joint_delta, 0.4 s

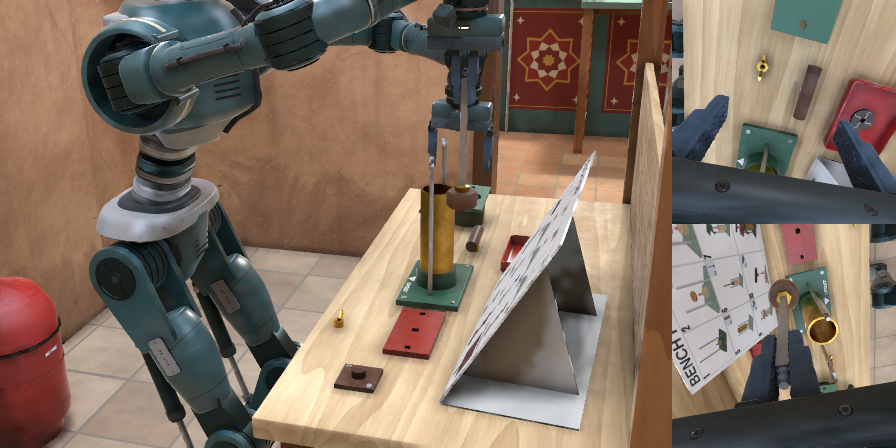R joints 106 16 -84 63 99 -106 -42, 547 -95 379, 0 0 -100, -100 0 0, 10. L joints 85 41 -89 92 87 -89 -39, 495 199 175, -3 0 -100, 100 0 -3, 94. Torso joints 420. Base. Camera 743 -1389 681, -28 89 -37, 96 29 -3

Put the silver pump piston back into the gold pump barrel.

R554415484507567509600490 L447602479453477562354500 B500500500
